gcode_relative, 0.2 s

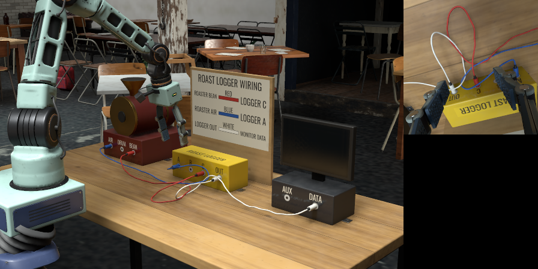R 525 7 195, 24 -1 -97, 4 100 0, 76. Base. Camera -761 -1337 680, 70 67 -25, 69 -73 -1

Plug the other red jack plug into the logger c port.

M2
